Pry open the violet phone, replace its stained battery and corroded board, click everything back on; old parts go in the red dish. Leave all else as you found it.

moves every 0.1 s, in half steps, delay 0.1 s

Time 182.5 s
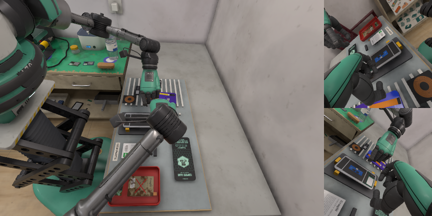C549 R505601325500599515496485599012t517528606i517566608m506544574r490540566l478539559e449579240 L491617362499600500496500600011t517472606i518435608m507456574r490459566l478461559e433575443

R549456422511502502500 L502510424498500498500
R550456420510502500500 L503512446
R543460432508500500500 L502508469
R532470450504500501500
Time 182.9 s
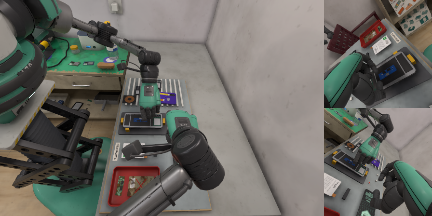C549 R515592308499597523497477597012t517528606i517566608m506544574r490540566l478539559e449575236 L492619346500600499495501600011t517472606i518435608m507456574r490459566l478461559e440581433

R518482472502500500500
R508492488
R502498498500500500500 L498500500
hold
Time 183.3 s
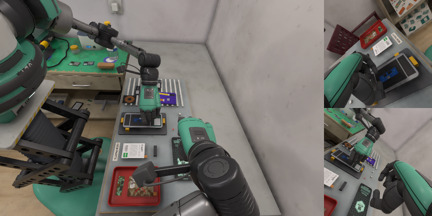C549 R520587301499597526497474597012t517528606i517566608m506544574r490540566l478539559e451572236 L492620345500600499495501600011t517472606i518435608m507456574r490459566l478461559e440581432

hold
L500510500500498500500
L500522498
L500522498
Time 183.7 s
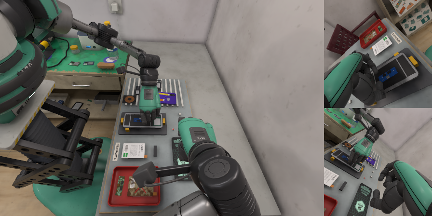C549 R520587301499597526497474597012t517528606i517566608m506544574r490540566l478539559e451572236 L492621344500600499494501600011t517472606i518435608m507456574r490459566l478461559e440581432

L500516500
L500510500
L500506500
hold
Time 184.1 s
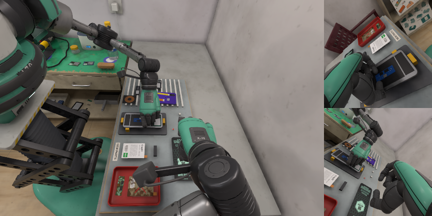C549 R520587301499597526497474597012t517528606i517566608m506544574r490540566l478539559e451572236 L492625344500600499494501600011t517472606i518435608m507456574r490459566l478461559e439583432

L500502500i499499500
hold
hold
L500502500
L500504500
Li499498501
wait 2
Lt500495501i500504501
hold
Li500505500
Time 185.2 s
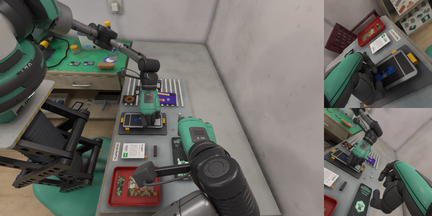C549 R520587301499597526497474597012t517528606i517566608m506544574r490540566l478539559e451572236 L492625344500600499494501600009t517470606i518436608m507456574r490459566l478461559e439583432

Li500505500
R500500500 Lt500502500i500501500
Lt500500499i500503499m500500498r500500499l501499499
Lt501498498i501503498m500500497r500500497l501499497
Li501504499m500500497
Lt500497499m500500497r500500497l500500497
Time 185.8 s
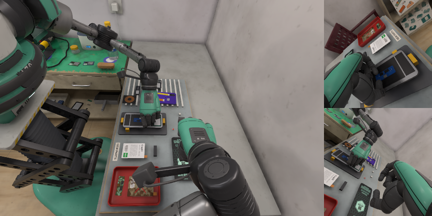C549 R520587301499597526497474597012t517528606i517566608m506544574r490540566l478539559e451572236 L492625344500600499494501600006t518469606i518439607m507456573r490459564l479461558e439583432

Lm500500497r500500497l500500498
Lm500500497l500500498
L498504502500500500500m500500497r500500497l500499498
hold
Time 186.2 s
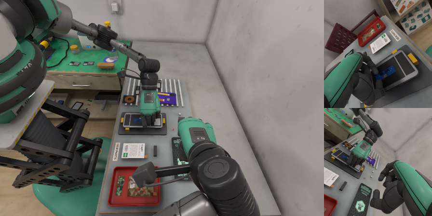C549 R520587301499597526497474597012t517528606i517566608m506544574r490540566l478539559e451572236 L492625344500600498494502600006t518468606i518438608m507456568r491459561l479460555e439583432

L498502502m500500497r499499498l500499498
hold
L498498502
L498496502r500499499
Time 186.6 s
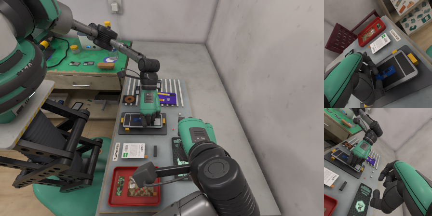C549 R520587301499597526497474597012t517528606i517566608m506544574r490540566l478539559e451572236 L492625344500600498494502600006t518468606i518438608m507456566r490459558l478459553e439583432

L500492500
L500488500
L500490498
hold
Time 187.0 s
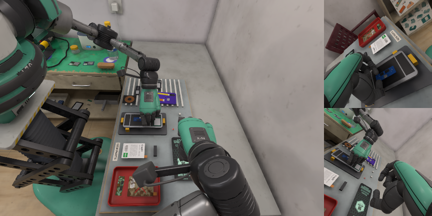C549 R520587301499597526497474597012t517528606i517566608m506544574r490540566l478539559e451572236 L492623344500600498494502600006t518468606i518439608m507456565r490458558l478459552e439582432

L500498500
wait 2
Rt504502501i500503502m500500501
Rt525514502i498515509m499501514r500499505l501500502
Rt543532495i502550506m497530546r498509535l500499514
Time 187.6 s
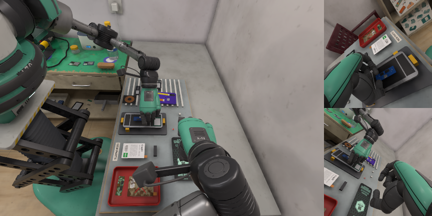C549 R520587301499597526497474597012t520529607i517568609m506543575r490540566l478539559e451572236 L492623344500600498494502600006t518468606i518439608m507456565r490458558l478459552e440582432

Rt544549482i508567491m497583543r493551554l492522540
Rt522556470m499601514r493595531l482564537
Rt496549469i508525485m501575485r495589501l481578513
Rt487529480i504509492m501531482r499551482l488558490
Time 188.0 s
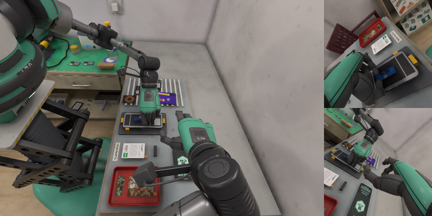C549 R520587301499597526497474597035t569575593i523633607m503617625r484587622l472560600e451572236 L492623344500600498494502600006t518468606i518439608m507456565r490458558l478459552e439582432

Rt491511493i501501499m500507495r500513491l497523487
Rt497494506i494479517m499480512r500494504l500504497
Rt495479513i490445528m499432516r502458516l502480511
Rt485465513i493420522m501403483r505416496l511439507
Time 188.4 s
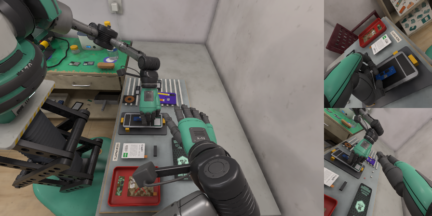C549 R520587301499597526497474597017t558600578i522628611m504635617r483632609l460616592e451572236 L492623344500600498494502600006t518468606i518439608m507456565r490458558l478459552e439582432

Rt473456503i497432507m503423455r506416460l516426479
Rt471461494i500462498m502464454r505449451l513447461
Rt481475494i500489498l509481466 Li500505497
Rt489488498i500496499m501499492
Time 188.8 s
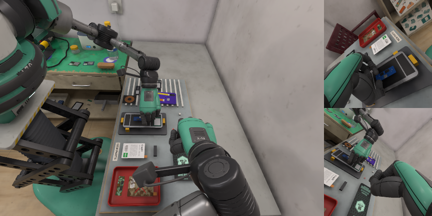C549 R520587301499597526497474597000t533557585i517552626m506544582r489541580l475541578e451572236 L492623344500600498494502600006t518468606i518439608m507456565r490458558l478459552e439582432

Rt496497498i500497499m500500497r500500494l501499494
Rt498498499i500497499r500500495l500500496 L500498500500494500500
Rt498499498i500498499l500501496 L498494500500488500500
Rt498499499l500501498 L494490501500478500500
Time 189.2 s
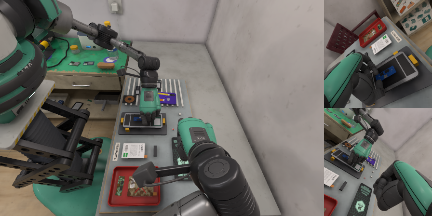C549 R520587301499597526497474597000t523545581i517549625m506544574r490540568l478538562e451572236 L492623344500600499493502600006t518469607i518439608m507456565r490458558l478459552e439582432

Ri500499500 L492486502500468500500
L488486503500464500500
Ri500499500 L484490503500462500500
L482492504500462500500
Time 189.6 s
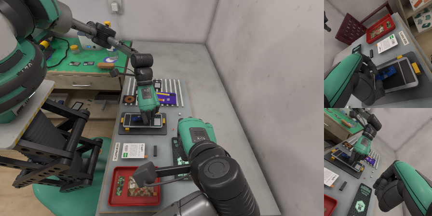C549 R520587301499597526497474597000t521544580i517548625m506544574r490540566l478539560e451572236 L491620345500600499472501596006t518469607i518439608m507456565r490458558l478459552e436582435

L480494504500462500500e479498517
L481494506500462500500
L480496504500462500500
Ri500501500 L482498504500462500500
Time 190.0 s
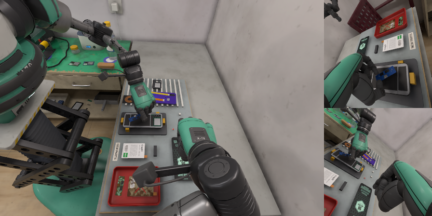C549 R520587301499597526497474597000t521544580i517547624m506544574r490540566l478539560e451572236 L487619346501600499446502584006t518469607i518439608m507456565r490458558l478459552e431582439

L482498504500460500500
Ri500501500 L480500504500460500500
L480500502500462500500
Ri500502501 L480500504500462502500
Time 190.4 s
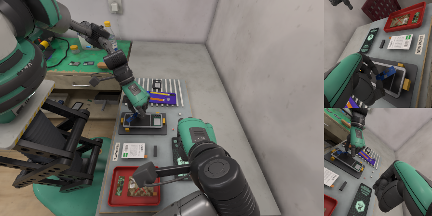C549 R520587301499597526497474597000t521544580i518546624m506544574r490540566l478539560e451572236 L483619347502600499421502562006t518469607i518439608m507456565r490458558l478459552e426586438

Ri500502501 L480500504500462502500
L480502504500462500500
L482502504500462500500
L482502504502462502500
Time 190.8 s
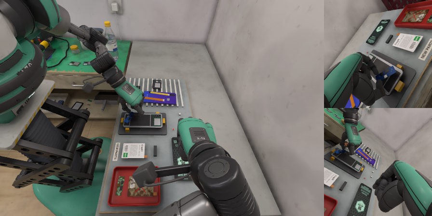C549 R520587301499597526497474597000t521544580i518547624m506544574r490540566l478539560e451572236 L479619347502600499408502540006t518469607i518439608m507456565r490458558l478459552e424590436

L480502502502462502500
L480506502500462500500e498524472
L482508504500462500500e498522472
L486510503502468500500e498520472
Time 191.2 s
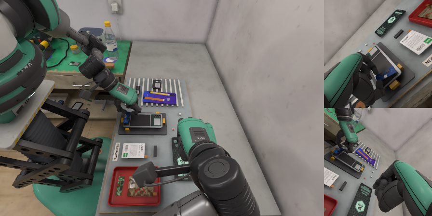C549 R520587301499597526497474597000t521544580i518548625m506544574r490540566l478539560e451573236 L475620348502600499400502509006t518469607i518439608m507456565r490458558l478459552e423597429

L492512500502478500500
L498512498500486500500
hold
L500502500
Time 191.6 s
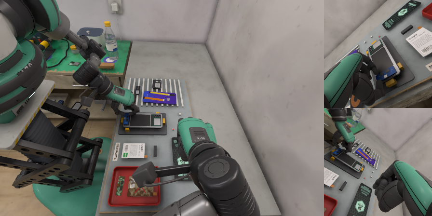C549 R520587301499597526497474597000t521544580i518548625m506544574r490540566l478539560e451572236 L473622349502600500400502494006t518469607i518439608m507456565r490458558l478459552e422599426

hold
hold
L502504502502502502500
L505510503502504500500
L503510503
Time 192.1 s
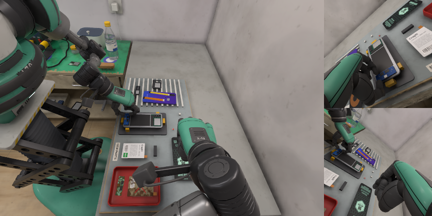C549 R520587301499597526497474597000t521544580i518548625m506544574r490540566l478539560e451572236 L474623349502600500400502494006t518469607i518439608m507456565r490458558l478459552e422599425

L500508502500502500500
hold
hold
hold
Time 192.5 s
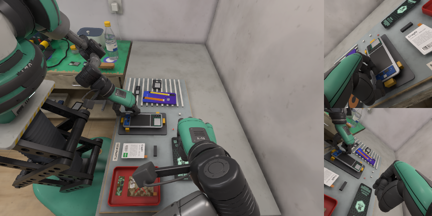C549 R520587301499597526497474597000t521544580i518548625m506544574r490540566l478539560e451572236 L474624349502600500400502496006t518469607i518439608m507456565r490458558l478459552e421599426

L500500502500502500500
hold
L500500500500502500500
hold
hold
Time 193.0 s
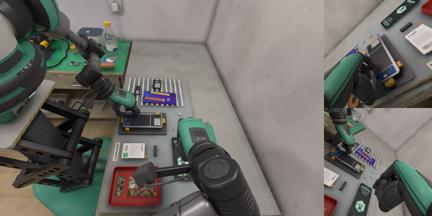C549 R520587301499597526497474597000t521544580i518548625m506544574r490540566l478539560e451572236 L474624349502600500400502497006t518469607i518439608m507456565r490458558l478459552e421599427

Lt500499499i501502499
Lt499500500i500501500
Lt500501500i500499500
Lt500502500i499498500
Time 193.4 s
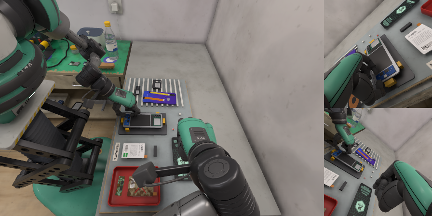C549 R520587301499597526497474597000t521544580i518548625m506544574r490540566l478539560e451572236 L474624349502600500400502497006t518469607i518439608m507456565r490458558l478459552e421599427

Lt500502500
L500500500
Li500499500
Li500499500
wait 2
L500488500500504500500t499507501i499494500m500500502r500501502l500500501
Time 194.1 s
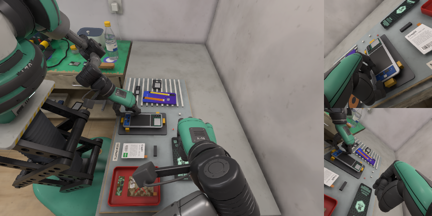C549 R520587301499597526497474597000t521544580i518548625m506544574r490540566l478539560e451572236 L474624349502600500400502497010t518471606i518436608m507456565r490458558l478459552e421599427

L501476496500510500500t499514501i499489500m500501505r500502503l501502503
L503476487500522500500t498516503i498484503m500500506r500503504
L507484476500532500500t498511503i498488504m500500506r500502503l501502503
L508490472500536500500t498505503r500500502l500501502
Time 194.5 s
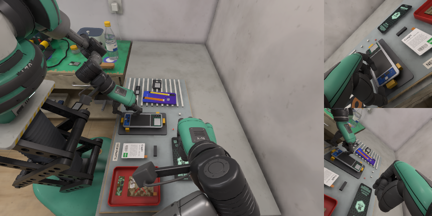C549 R520587301499597526497474597000t521544580i518548625m506544574r490540566l478539560e451572236 L475621347502600501400502509031t516485609i516423610m507456570r490461561l479461555e423597427

L508494470500536500500m500500503r500500502l500500502
L506494470500536500500r500500502l500500502
L506496470498536500500r500500502
L508498470498536500500l500500502
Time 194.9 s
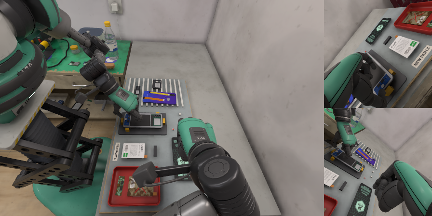C549 R520587301499597526497474597000t521544580i518548625m506544574r490540566l478539560e451572236 L476619341501600501406501535035t515488611i515419612m507456574r490461564l479462558e427595428

L508498470498536500500r500499501e522486499
L507500468500534500500r500499501e524486499
L508500470500534500500r500499501e523488495
L506498470498536500500
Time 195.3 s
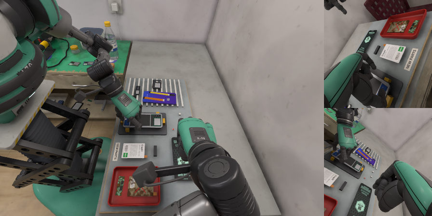C549 R520587301499597526497474597000t521544580i518548625m506544574r490540566l478539560e451572236 L478619333501600500421501561035t515488611i515419612m507456574r490460565l478462559e433592427

L506500470498536500500
L508500470500536500500
L508498470500536500500
L508498470500536500500
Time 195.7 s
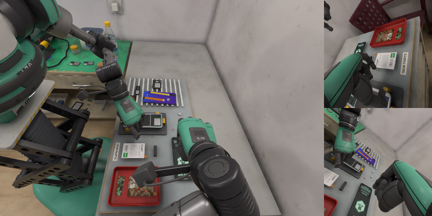C549 R520587301499597526497474597000t521544580i518548625m506544574r490540566l478539560e451572236 L480619326501600500441500581035t515488611i515419612m507456574r490460566l478461559e438590424

L506500470500536502500
L505500468498534502500
L508500470498534500500
L508502470500536500500
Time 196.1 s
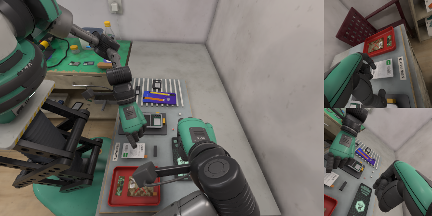C549 R520587301499597526497474597000t521544580i518548625m506544574r490540566l478539560e451572236 L481620320500600500464500593035t515488611i515419612m507456574r490460566l478461559e444588420

L506504470500536500500
L506508470500536500500
L506510472500534500500
L504514483498526500500
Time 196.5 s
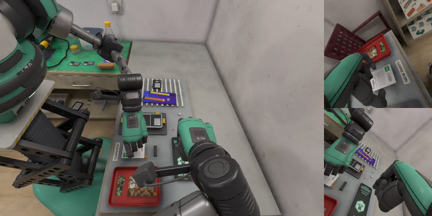C549 R520587301499597526497474597000t521544580i518548625m506544574r490540566l478539560e451572236 L483621313500600501490499600035t515488611i515419612m507456574r490460566l478461559e449587413

L500518492498516500500
L500512498
hold
hold
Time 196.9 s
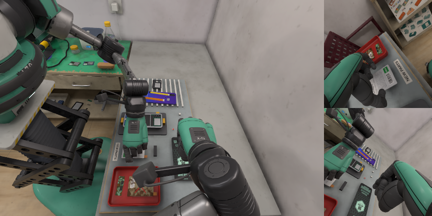C549 R520587301499597526497474597000t521544580i518548625m506544574r490540566l478539560e451572236 L483624312499600500497500600035t515488611i515419612m507456574r490460566l478461559e450587411

L500506500
L500514500502498498500
L498516500
L498512500
L500510502
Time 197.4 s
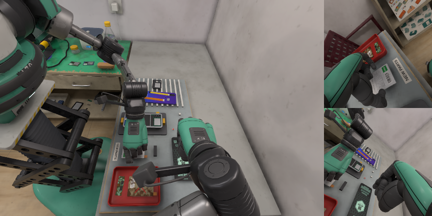C549 R520587301499597526497474597000t521544580i518548625m506544574r490540566l478539560e451572236 L483626312500600501497499600035t515488611i515419612m507456574r490460566l478461559e449588411

L500508500
L500504500
hold
hold
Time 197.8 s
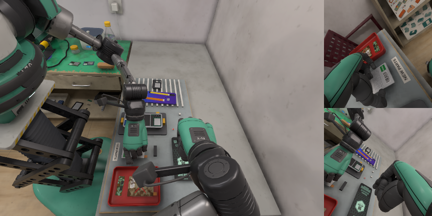C549 R520587301499597526497474597000t521544580i518548625m506544574r490540566l478539560e451572236 L483628312500600501496499600036t515488611i515419612m507456574r490460566l478461559e448588411

Lt501495495
hold
Lt501497498
Lt499501503i500504500
Lt499499503i501508499m500500497r500500498l501499498
Li501507499r500500497
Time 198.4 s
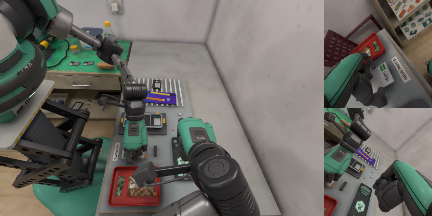C549 R520587301499597526497474597000t521544580i518548625m506544574r490540566l478539560e451572236 L483628312500600500496500600033t516485609i515419612m507456574r490460566l478461559e448588411

Lt500497501i501505499m500500497l501500497
Lt500497500i501503499m500500497r500500497l500500498
Lm500500497r500500497l500500498
Lm500500497l500499498
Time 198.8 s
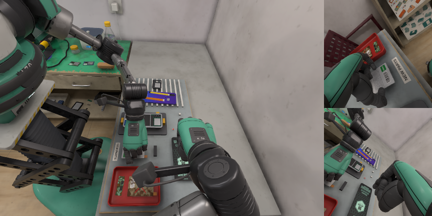C549 R520587301499597526497474597000t521544580i518548625m506544574r490540566l478539560e451572236 L483627312501600501496499600032t516485610i516421611m507456570r490460562l479461556e449588411

hold
L500500500r500499499
L500494500
L501482504
L500468508t500496499i500504499
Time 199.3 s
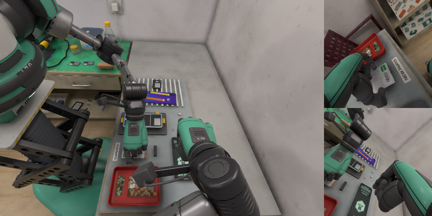C549 R520587301499597526497474597000t521544580i518548625m506544574r490540566l478539560e451572236 L483627312500600501496499600032t515485610i516421611m507456568r490459560l479460555e449588411

L502462526m500500498r499499499l500499499
L506466556t500495499i500505499r499499498l500499498
L508476576t500494499i501506499m500500497
L508488586m500499498r500499498l500499498
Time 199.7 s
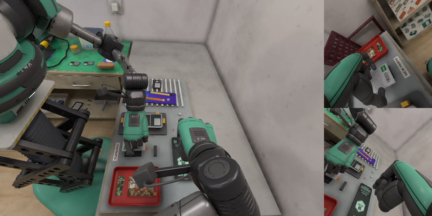C549 R520587301499597526497474597000t521544580i518548625m506544574r490540566l478539560e451572236 L484620319501600501496499600032t516485610i515421611m507456566r490458559l478459554e448585416

L509496588m500499498r500499498
L508502586r500499498
L507508572
L504514548
